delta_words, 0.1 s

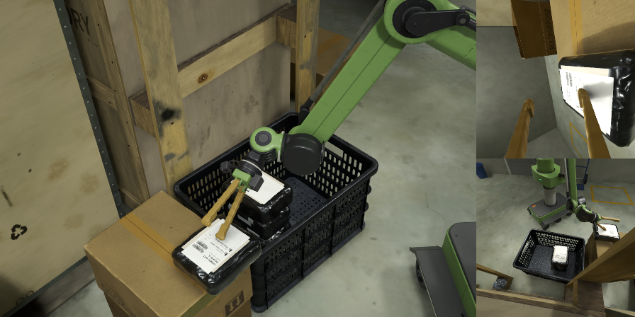R -118 1051 890, -53 41 -74, 24 91 33, 92. Camera 1614, -4 68 74, 100 6 0

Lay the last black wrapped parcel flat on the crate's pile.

R right 18 down 3 away 19 tipaway 0 open 4
